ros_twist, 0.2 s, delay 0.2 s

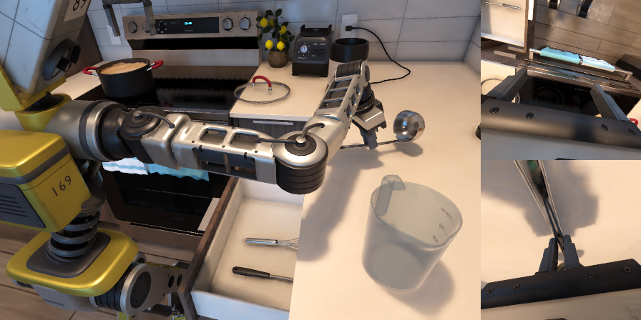R 330 -679 961, 20 -36 -91, 88 47 1, 12. L 404 -4 1235, 0 0 -100, 0 100 0, 110. Camera -374 -545 1382, 78 26 -57, 26 -96 -8

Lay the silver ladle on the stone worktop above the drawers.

right_twist: {linear: {x: -0.009, y: -0.057, z: -0.060}, angular: {x: 0.00, y: 0.00, z: 0.00}}
right_gripper: {position: 0.000}
left_twist: {linear: {x: 0.000, y: 0.000, z: 0.000}, angular: {x: 0.00, y: 0.00, z: 0.00}}
left_gripper: {position: 0.110}
